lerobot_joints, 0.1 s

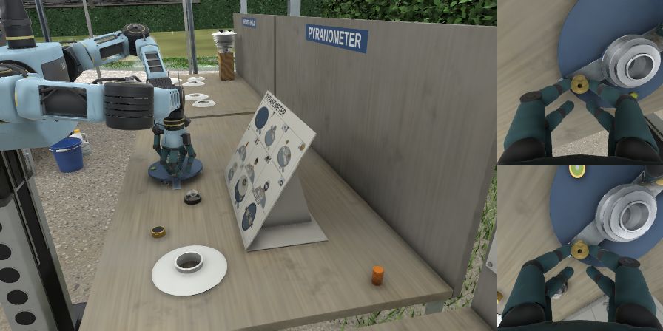R joints 87 24 -100 105 -95 80 -145, 404 -29 53, -1 1 -100, 69 72 0, 22, tips 18 -19 131, 19 19 132, -19 17 131, -19 -18 131. L joints 107 38 -122 122 -90 64 -40, 375 121 53, 1 -1 -100, -50 -87 0, 22, tips 18 18 132, 19 -20 132, -19 -17 131, -19 17 131. Torso joints 722. Base. Camera 436 -1040 498, 16 90 -41, 98 -19 -3
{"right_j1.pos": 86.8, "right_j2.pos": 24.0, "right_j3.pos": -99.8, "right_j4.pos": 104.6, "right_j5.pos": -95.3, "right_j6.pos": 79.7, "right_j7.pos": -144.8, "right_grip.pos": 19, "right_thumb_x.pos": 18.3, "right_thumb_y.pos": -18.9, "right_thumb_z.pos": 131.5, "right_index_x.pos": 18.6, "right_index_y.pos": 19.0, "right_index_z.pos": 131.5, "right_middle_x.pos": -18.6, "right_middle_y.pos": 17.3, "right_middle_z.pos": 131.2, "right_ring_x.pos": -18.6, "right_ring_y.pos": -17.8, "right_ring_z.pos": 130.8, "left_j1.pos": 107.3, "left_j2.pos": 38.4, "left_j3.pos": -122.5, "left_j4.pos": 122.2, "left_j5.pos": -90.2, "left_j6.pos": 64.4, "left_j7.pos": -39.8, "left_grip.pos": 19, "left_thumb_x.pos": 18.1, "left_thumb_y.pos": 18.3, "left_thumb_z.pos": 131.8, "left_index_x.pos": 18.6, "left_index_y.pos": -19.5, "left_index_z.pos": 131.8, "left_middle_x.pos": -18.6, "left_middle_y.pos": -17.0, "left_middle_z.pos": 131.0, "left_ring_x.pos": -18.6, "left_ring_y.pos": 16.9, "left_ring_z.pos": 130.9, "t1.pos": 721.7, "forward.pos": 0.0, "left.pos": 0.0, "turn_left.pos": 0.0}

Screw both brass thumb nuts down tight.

{"right_j1.pos": 84.0, "right_j2.pos": 30.1, "right_j3.pos": -97.7, "right_j4.pos": 108.5, "right_j5.pos": -95.0, "right_j6.pos": 75.5, "right_j7.pos": -121.1, "right_grip.pos": 4, "right_thumb_x.pos": 18.3, "right_thumb_y.pos": -8.0, "right_thumb_z.pos": 126.9, "right_index_x.pos": 18.6, "right_index_y.pos": 2.0, "right_index_z.pos": 124.5, "right_middle_x.pos": -18.6, "right_middle_y.pos": 1.8, "right_middle_z.pos": 124.1, "right_ring_x.pos": -18.6, "right_ring_y.pos": -2.8, "right_ring_z.pos": 124.7, "left_j1.pos": 107.2, "left_j2.pos": 45.5, "left_j3.pos": -124.0, "left_j4.pos": 125.4, "left_j5.pos": -95.1, "left_j6.pos": 58.4, "left_j7.pos": -70.9, "left_grip.pos": 4, "left_thumb_x.pos": 18.1, "left_thumb_y.pos": 6.9, "left_thumb_z.pos": 126.2, "left_index_x.pos": 18.6, "left_index_y.pos": -0.4, "left_index_z.pos": 123.2, "left_middle_x.pos": -18.6, "left_middle_y.pos": -1.4, "left_middle_z.pos": 123.8, "left_ring_x.pos": -18.6, "left_ring_y.pos": 1.4, "left_ring_z.pos": 123.8, "t1.pos": 721.4, "forward.pos": 0.0, "left.pos": -0.1, "turn_left.pos": 0.0}
